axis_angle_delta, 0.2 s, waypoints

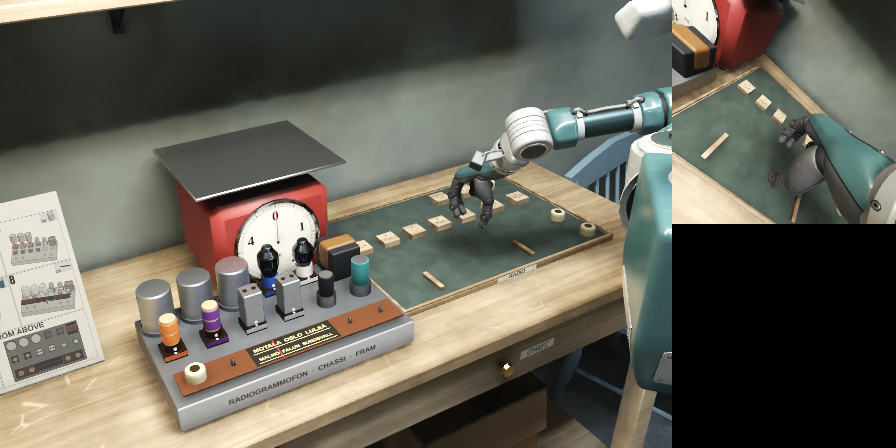R 334 -463 127, -1 1 -100, 79 -61 -1, 46, tips 15 17 125, 24 77 125, 7 78 125, -10 40 66, -22 39 60. Base. Camera 233 736 779, 26 -83 -49, -96 -28 -3

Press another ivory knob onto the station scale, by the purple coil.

position: -3.4 -4.8 -0.4; rotation: -0.35 0.24 0.90 0.3; gripper: 4.6; thumb: 0.0 0.0 0.0; index: 0.0 0.0 0.0; middle: 0.0 0.0 -0.1; ring: 0.0 0.0 -0.1; little: 0.0 0.0 0.0
base: 0.0 0.0 0.0
